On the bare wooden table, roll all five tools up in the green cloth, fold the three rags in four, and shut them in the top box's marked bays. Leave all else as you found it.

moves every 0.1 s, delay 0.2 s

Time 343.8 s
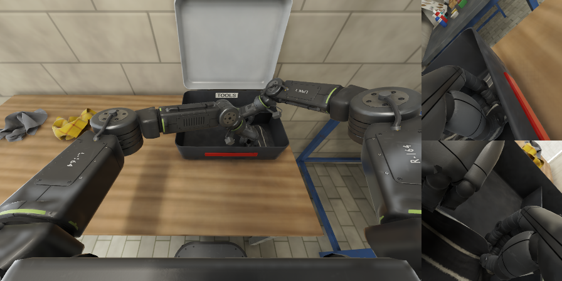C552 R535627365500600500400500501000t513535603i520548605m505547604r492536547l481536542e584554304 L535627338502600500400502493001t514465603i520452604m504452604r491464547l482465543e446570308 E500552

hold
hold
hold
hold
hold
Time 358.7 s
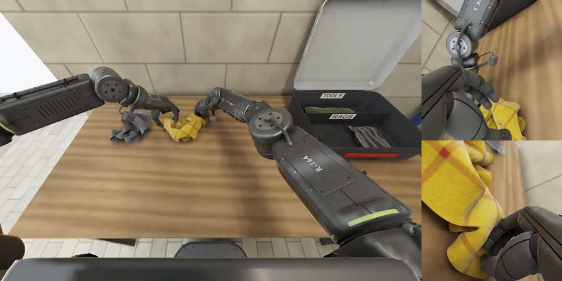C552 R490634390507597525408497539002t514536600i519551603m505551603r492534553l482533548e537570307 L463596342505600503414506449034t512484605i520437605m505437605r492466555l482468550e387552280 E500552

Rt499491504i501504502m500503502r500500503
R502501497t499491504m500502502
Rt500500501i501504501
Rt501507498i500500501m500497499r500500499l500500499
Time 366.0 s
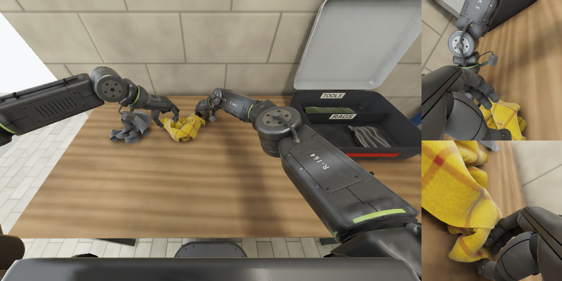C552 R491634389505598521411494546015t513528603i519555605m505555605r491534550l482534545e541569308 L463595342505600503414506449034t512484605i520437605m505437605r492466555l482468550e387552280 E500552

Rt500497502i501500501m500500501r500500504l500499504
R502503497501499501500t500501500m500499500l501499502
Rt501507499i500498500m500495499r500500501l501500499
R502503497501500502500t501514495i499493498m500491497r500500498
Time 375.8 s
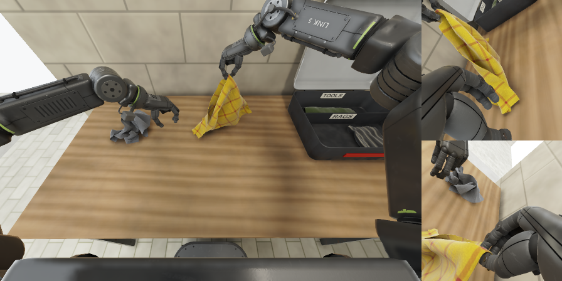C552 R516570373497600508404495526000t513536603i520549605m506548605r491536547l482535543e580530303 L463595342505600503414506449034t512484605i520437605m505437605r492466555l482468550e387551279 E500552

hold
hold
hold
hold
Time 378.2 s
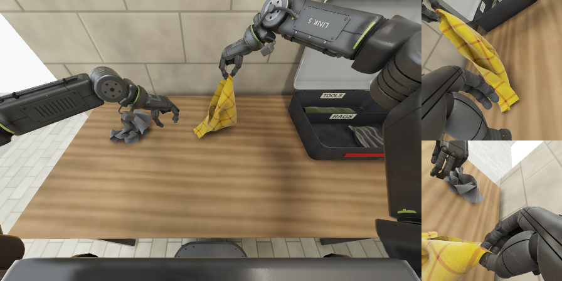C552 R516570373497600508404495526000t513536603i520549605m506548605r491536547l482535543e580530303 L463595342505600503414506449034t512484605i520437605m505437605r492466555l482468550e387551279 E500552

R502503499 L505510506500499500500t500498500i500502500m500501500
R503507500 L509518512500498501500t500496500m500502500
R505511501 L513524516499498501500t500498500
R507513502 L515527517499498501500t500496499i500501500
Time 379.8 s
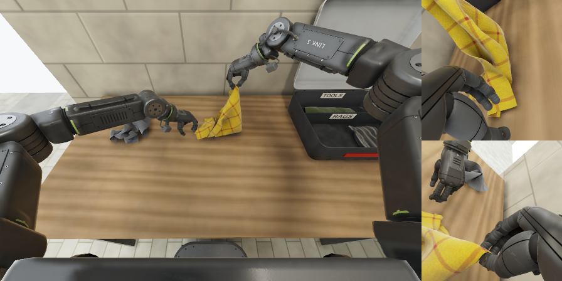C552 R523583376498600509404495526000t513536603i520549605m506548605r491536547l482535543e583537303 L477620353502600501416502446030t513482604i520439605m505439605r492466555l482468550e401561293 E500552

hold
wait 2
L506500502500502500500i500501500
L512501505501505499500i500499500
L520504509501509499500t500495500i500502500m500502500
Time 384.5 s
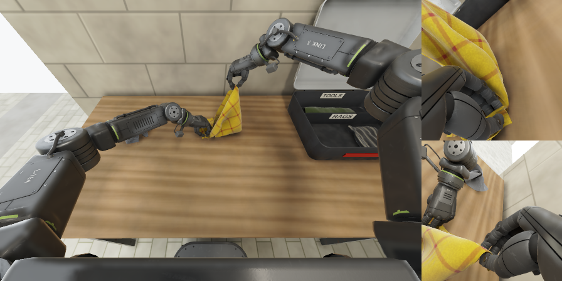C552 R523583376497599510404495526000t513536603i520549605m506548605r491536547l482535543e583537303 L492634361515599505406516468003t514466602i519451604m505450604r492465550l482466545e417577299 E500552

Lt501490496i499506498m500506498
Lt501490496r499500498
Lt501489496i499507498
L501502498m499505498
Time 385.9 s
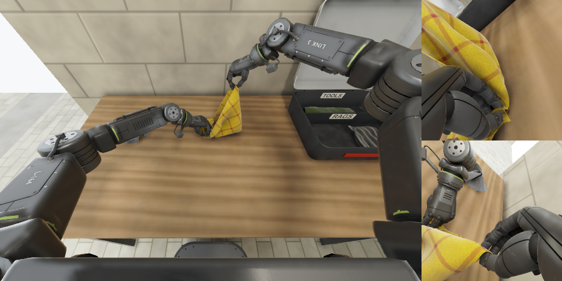C552 R523583376497599510404495526000t513536603i520549605m506548605r491536547l482535543e583537303 L493634362518598506407519468000t514463602i520452604m504454603r491464547l482465543e417579298 E500552

R500497499 L494478499500501501500
R501495498 L491468499500501502500
R501493497 L487463499
R502493497 L484463500500501502500
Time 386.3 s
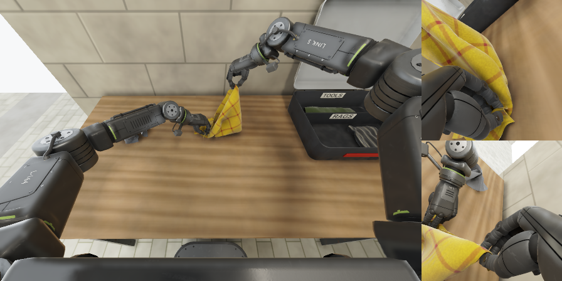C552 R523582376497599510404495526000t513536603i520549605m506548605r491536547l482535543e583537303 L492631361517598506407518469000t514463602i520452604m504454603r491464547l482465543e416577298 E500552

R502493496 L480464502501501502500
R502493496499500500500 L478465502501501503500e487480498
R502492495 L477465502501501503500e487478498
R502491495 L479465501501501503500
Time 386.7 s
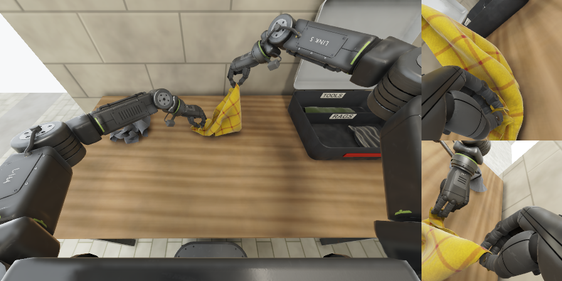C552 R524580376497599510404495526000t513536603i520549605m506548605r491536547l482535543e584536303 L487619362515599506406516470000t514463602i520452604m504454603r491464547l482465543e411571298 E500552

R502490494 L481464502501501503500
R502489494 L484463503502501502500
R502487494501500500500 L485462504502501502500
R501486495 L486462503501501502500
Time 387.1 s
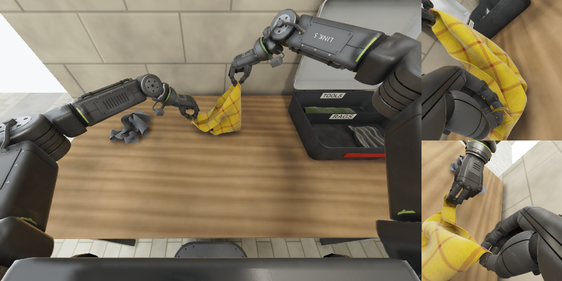C552 R524578375497600509404495526000t513536603i520549605m506548605r491536547l482535543e585535302 L480608363512599508405514471000t514463602i520452604m504454603r491464547l482465543e407565297 E500552

R501485495501500501500 L487460504501501503500
R501484494 L488460504
R501483493501500501500 L490460503502500502500e500480502
R501483493 L491460503502500502500e500480501
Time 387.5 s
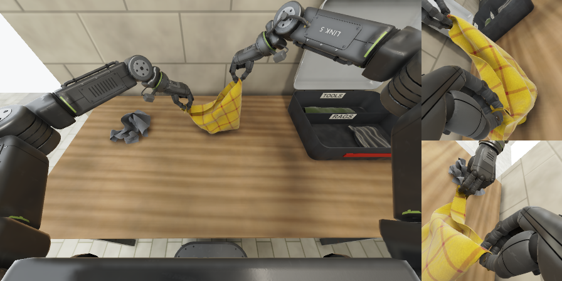C552 R525574373497599510404494526000t513536603i520549605m506548605r491536547l482535543e586532301 L475596364510599509405512472000t514463602i520452604m504454603r491464547l482465543e405559296 E500552

R501483493502500501500 L492460502503500502500e501480502
R501482493 L493460501e503481503
R501481494502499501500 L495459501503500501500e502481501
R501481493502500501500 L495459501503500501500
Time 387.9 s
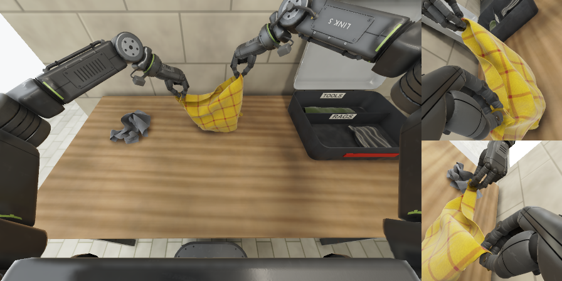C552 R525568372496599512404493526000t513536603i520549605m506548605r491536547l482535543e587530299 L472583366508599511404510473000t514463602i520452604m504454603r491464547l482465543e404553296 E500552

R501481493503500500500 L496459500504500501500
R501479493504500500500 L496459500504500501500
R501478493504500500500 L497459499504500501500
R501478492504499501500 L498460500504500501500
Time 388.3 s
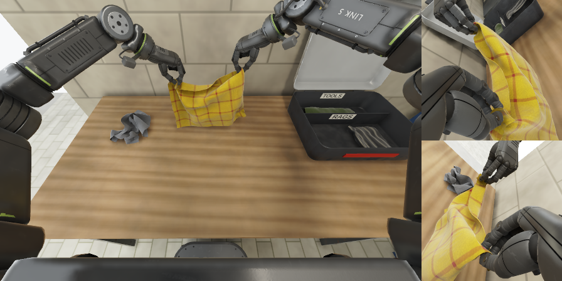C552 R525563370495599514404492526000t513536603i520549605m506548605r491536547l482535543e589528297 L470570366507599515404510473000t514463602i520452604m504454603r491464547l482465543e404547296 E500552

R500481493 L499466499503500501500
R500486494502500501500 L499473499
R500491496 L499483499502500501500
R500495498501500500500
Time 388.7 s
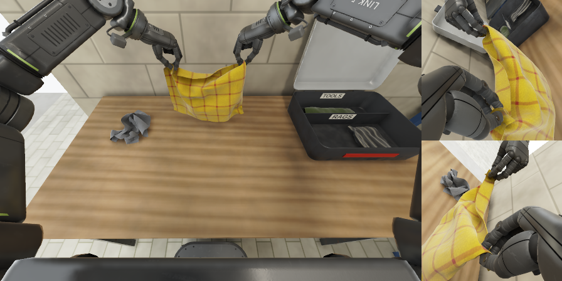C552 R525556368495598518404490525000t513536603i520549605m506548605r491536547l482535543e591525295 L470558367506598519404510473000t514463602i520452604m504454603r491464547l482465543e405542297 E500552

hold
hold
hold
hold
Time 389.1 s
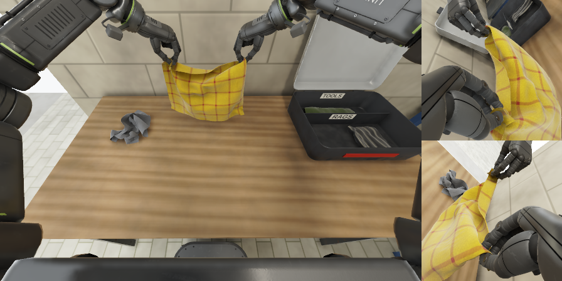C552 R525555368495598519404490525000t513536603i520549605m506548605r491536547l482535543e591524295 L469555367505598520404510474000t514463602i520452604m504454603r491464547l482465543e406540297 E500552

hold
hold
hold
hold
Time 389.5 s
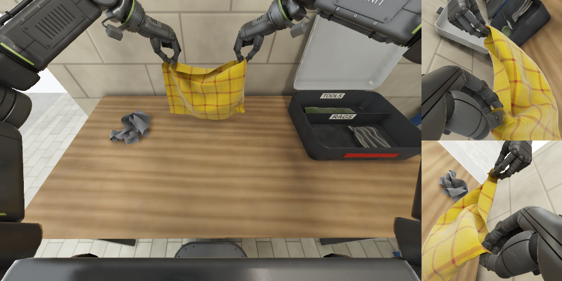C552 R525555368495598519404490525000t513536603i520549605m506548605r491536547l482535543e591524295 L469555367505598520404510474000t514463602i520452604m504454603r491464547l482465543e406540297 E500552

hold
hold
hold
hold
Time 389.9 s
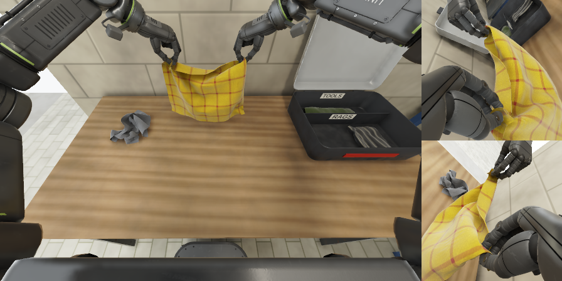C552 R525555368495598519404490525000t513536603i520549605m506548605r491536547l482535543e591524295 L469555367505598520404510474000t514463602i520452604m504454603r491464547l482465543e406540297 E500552

hold
hold
hold
hold
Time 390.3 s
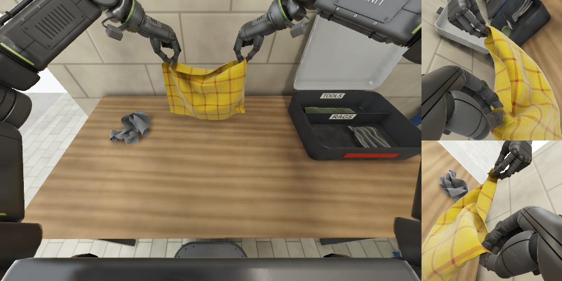C552 R525555368495598519404490525000t513536603i520549605m506548605r491536547l482535543e591524295 L469555367505598520404510474000t514463602i520452604m504454603r491464547l482465543e406540297 E500552

hold
hold
hold
hold
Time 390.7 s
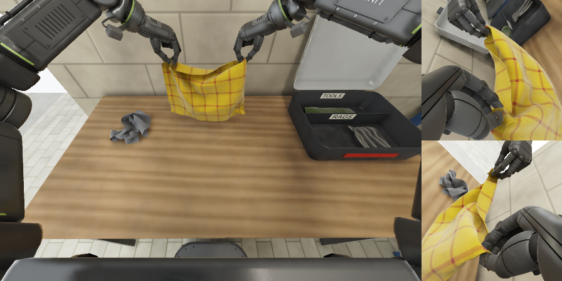C552 R525555368495598519404490525000t513536603i520549605m506548605r491536547l482535543e591524295 L469555367505598520404510474000t514463602i520452604m504454603r491464547l482465543e406540297 E500552

hold
hold
hold
hold
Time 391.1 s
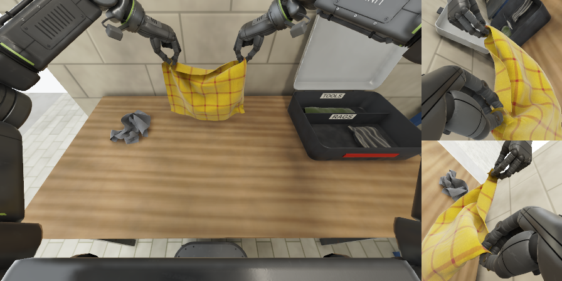C552 R525555368495598519404490525000t513536603i520549605m506548605r491536547l482535543e591524295 L469555367505598520404510474000t514463602i520452604m504454603r491464547l482465543e406540297 E500552

hold
hold
hold
hold
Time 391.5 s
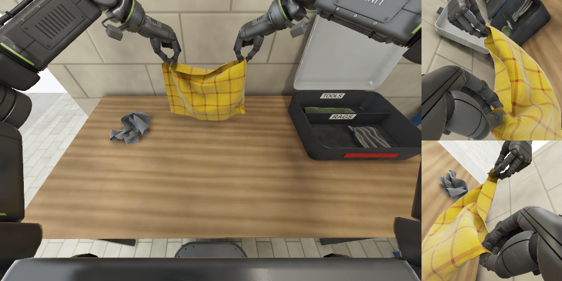C552 R525555368495598519404490525000t513536603i520549605m506548605r491536547l482535543e591524295 L469555367505598520404510474000t514463602i520452604m504454603r491464547l482465543e406540297 E500552

hold
hold
hold
hold
R502505498 L499504499
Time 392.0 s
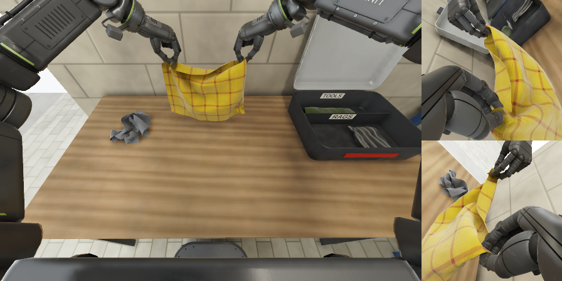C552 R525555368495598519404490525000t513536603i520549605m506548605r491536547l482535543e591524295 L469555367505598520404510474000t514463602i520452604m504454603r491464547l482465543e406540297 E500552

R503511498500499500500 L498510499499501500500
R505520499499499500500 L496519500
R506526499499498499500 L494525500498502500500e497510499
R506530500498498499500e502512502 L494529500498502500500
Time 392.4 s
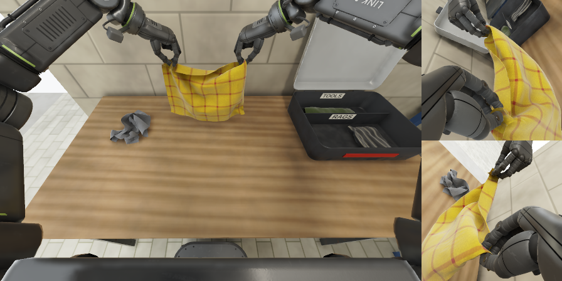C552 R526557368494598519404490524000t513536603i520549605m506548605r491536547l482535543e592525295 L469557367505598519404510474000t514463602i520452604m504454603r491464547l482465543e406541297 E500552

R506532499 L494530500497502500500
R505531499498499500500 L496530499
R503531497498499500500 L497530498498501500500
R502531494498499500500 L499530494498500500500
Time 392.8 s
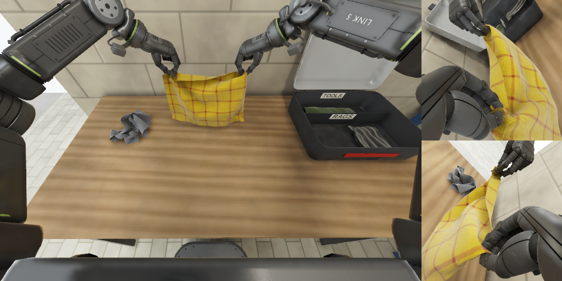C552 R528566368495598517403491523000t513536603i520549605m506548605r491536547l482535543e593528295 L467566367506598517403510476000t514463602i520452604m504454603r491464547l482465543e404544296 E500552

R501530489498500500500 L499530490498500500500
R500529484498500501500 L500529484497500500500
R500527480498500501500 L500527480
R500525478497500501500 L500525477497500499500
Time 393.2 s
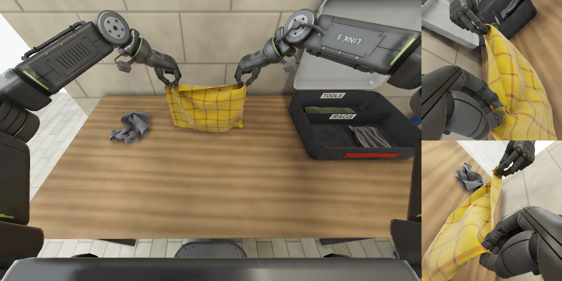C552 R528576366495599514403492522000t513536603i520549605m506548605r491536547l482535543e595532295 L467576366506599514403509476000t514463602i520452604m504454603r491464547l482465543e403549295 E500552

R500524476 L500524476497500499500
R501522475497500501500 L500522475497500499500e488508490
R500520474497500501500 L500521474497500499500e486506487
R500519473497500501500t500507497m499495498 L500519473497500499500
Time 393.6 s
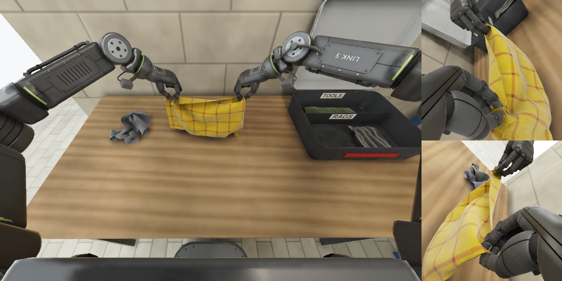C552 R528585360494599512403491523000t513536603i520549605m506548605r491536547l482535543e599535293 L467585359506599512403509476000t514463602i520452604m504454603r491464547l482465543e398553292 E500552

R500519471497500500500t500506498 L500519471
R500518471497500500500t501508497i499495498 L500518471497500499500
R501518471t501510496i499494498m500494497 L500518471
R500517471498499501500t501512495i499493498m500493497 L500517471497501499500
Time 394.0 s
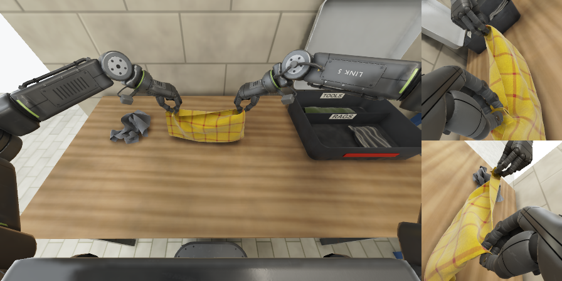C552 R528591351493599509403491523000t513535603i520549605m505548605r491536547l482535543e603536290 L467591351507599509404509475000t514463602i520452604m504454603r491464547l482465543e394555287 E500552

R500517471498500501500t501510496i499494498m500494497 L501517470
R500517470498500501500t500508497i499495498m499495498 L500517470498500500500
R501516470498500501500t501510496i499494497m499494497 L500516470498500500500
R500516470t501512495i499493497m499493497 L500516470
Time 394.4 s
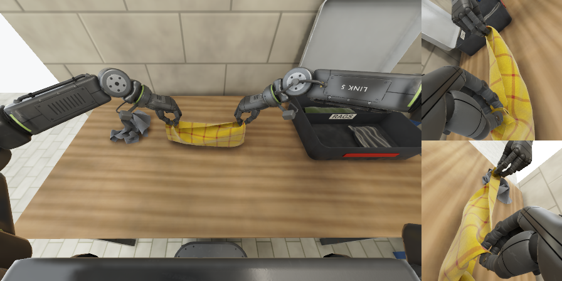C552 R529597342492599507403491523000t513535603i520549605m506547605r491536547l482535543e607538287 L467597341508599506403509475000t514463602i520452604m504454603r491464547l482465543e389557283 E500552

R500516470498500500500t501514494i498492497m500492496 L500515470498500499500
R500515470497500500500t502516493i498491497m500491496 L501515470498500499500
R500514470t501514494m499492496 L500515470497500499500
R500512474t502516493m499491496 L500512474
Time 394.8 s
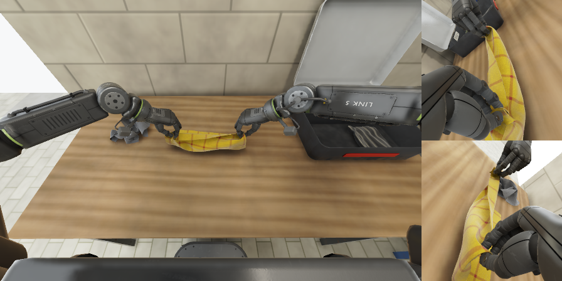C552 R529603333492600505403491523000t513536603i520549605m506547605r491536547l482535543e610539284 L467602332508600505404509475000t514463602i520452604m504454603r491464547l482465543e386559278 E500552

R500509479498499501500t501514494m499492496 L500509480e495500492
Rt501512495i499493497m500493496 L501505488e497498496
R500502493t500506498i499496499m499496498 L501502494
R500501497500500500500
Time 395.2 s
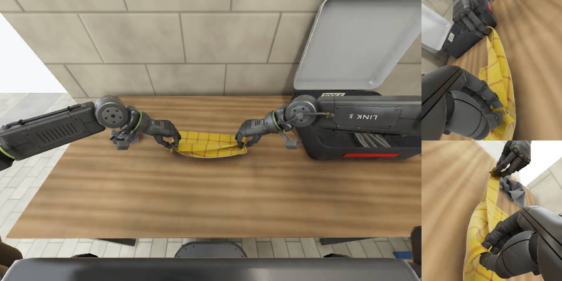C552 R529606325491600503403491523000t513535603i520549605m505547605r491536547l482535543e613539281 L467606325509600503404509475000t514463602i520452604m504454603r491464547l482465543e383560274 E500552

hold
Rm500496498
R500499499
hold
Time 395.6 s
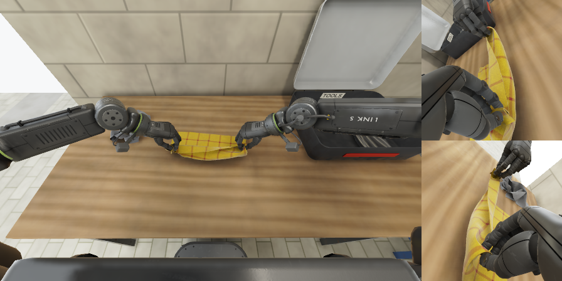C552 R529607324491600502403491523000t513535603i519549605m505547605r491536547l482535543e613540281 L467607324509600502404509475000t514463602i520452604m504454603r491464547l482465543e383559273 E500552

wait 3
R500500503 L499500503500501500500
R500501507 L499501509499502500500
R500504513500501500500 L499503517499503500500
R500506517 L499505524498503500500
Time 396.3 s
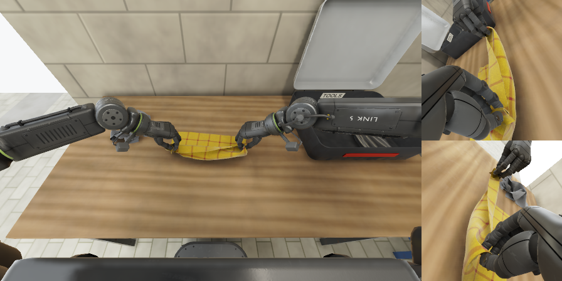C552 R529607325491600502403491523000t513535603i519549605m505547605r491536547l482535543e613540281 L467607324509600502404509475000t514463602i520452604m504454603r491464547l482465543e383559273 E500552

R500508521500502499500 L499506527498503500500
R499508523 L498507528497504500500
R499510523 L498509528496504500500
R499511524500501499500 L498511528496504499500
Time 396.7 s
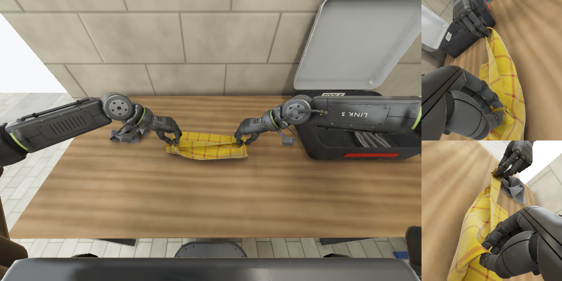C552 R529609331492600502403491524000t513535603i519549605m505547605r491536547l482535543e611541284 L467608332509600499403509478000t514463602i520452604m504454603r491464547l482465543e386561278 E500552

R499513525t501508497i500495498 L499512528495504499500
R499514526500501499500 L499514528494504499500
R500515525t501510497i499494498m500494498 L499515527494504499500
R500516524500502499500t501512496i499493498m500493497 L499516525494504499500
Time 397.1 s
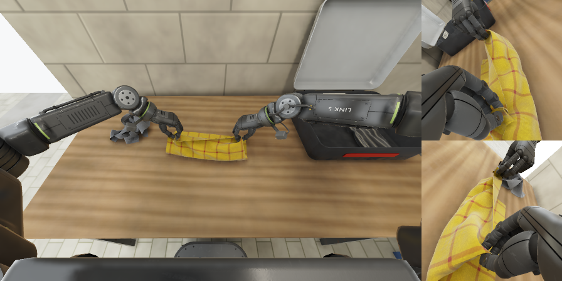C552 R528613339493600502404493525000t513535603i520549605m505547605r491536547l482535543e607544288 L466612341510599493402509483000t514463602i520452604m504454603r491464547l482465543e391564284 E500552

R500518523t501514494i498492497m499492496 L499517523494504499500e528508522
R500518523501502500500t501512495 L500518522494504500500
R500520522t501514494i498491497m499491496 L500519521494504500500
R500521521t502516492i499490496m500490495 L500520520494503500500
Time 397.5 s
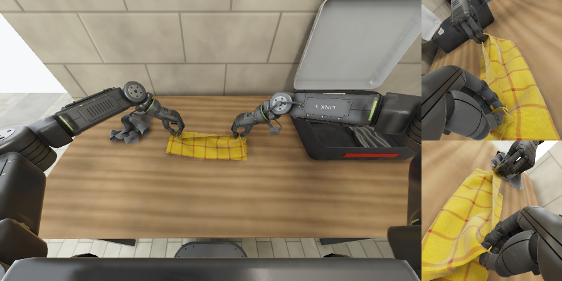C552 R528618347494600501404494527000t513536604i520549605m505547605r491536547l482535543e603548292 L466618349511598485401509487000t514463602i520452604m504454603r491464547l482465543e400568291 E500552

R500523518501502500500t502518492i499489496 L500522518495503500500
R500523516m500490495 L500523516495503500500
R500520512500502500500t501516494i498491497m499491496 L500520512
R500516508500502500500t500509496i498494498m499494497 L500516508497502500500
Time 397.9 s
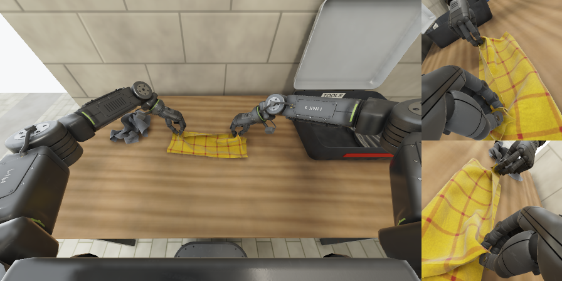C552 R528625354493600502404493528000t513535604i521548605m505547605r491536547l482535543e598554296 L465624356510597478401508490000t514463602i520452604m504454603r491464547l482465543e410570297 E500552

R500510504t500508497i498495498m499495497 L500509504499501500500
hold
Rm500495498
hold
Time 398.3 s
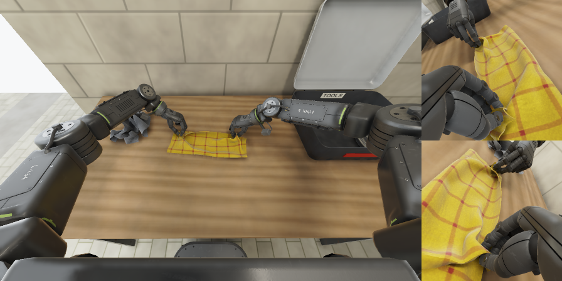C552 R528631357493600502405493530000t513535604i520548605m505547605r491536547l482535543e595558297 L465630359510596474401508492000t514463602i520452604m504454603r491464547l482465543e419573301 E500552

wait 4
R503500497501499500500 L503500498
R507500496501498500500 L506501498
R509501495501497500500 L509501497500501500500
R510501495500497500500 L510501497
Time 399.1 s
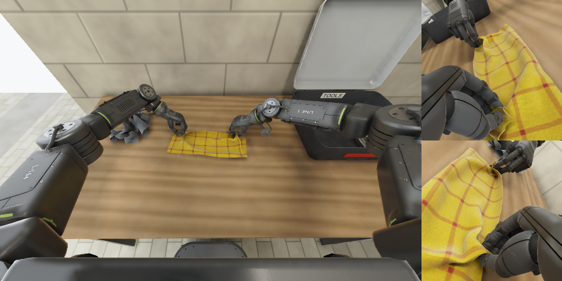C552 R528631357493600502405493530000t513535604i519548605m505547606r491536547l482535543e595558297 L465630359510596475401508492000t514463602i520452604m504454603r491464547l482465543e419573301 E500552

R507501496 L507501498500501500500
hold
hold
hold
